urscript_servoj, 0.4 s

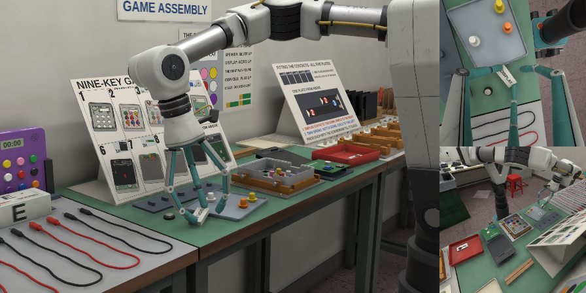R joints 104 -14 -112 71 -67 84 118, 398 195 806, -16 -22 -96, -78 63 -1, 49, tips 0 -33 199, 22 13 198, -28 20 199. Torso joints 265. Camera -253 887 1151, 65 -73 -22, -75 -67 1
servoj([1.8231, -0.2362, -1.9575, 1.2402, -1.1694, 1.4746, 2.0529])
rq_move(184)
set_thumb([0.000, -0.033, 0.199])
set_index([0.022, 0.013, 0.198])
set_middle([-0.028, 0.020, 0.199])
set_torso([0.265])

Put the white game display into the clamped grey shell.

servoj([1.8565, -0.2206, -1.9280, 1.2680, -1.1665, 1.4974, 1.9946])
rq_move(205)
set_thumb([0.000, -0.028, 0.198])
set_middle([-0.022, 0.012, 0.198])
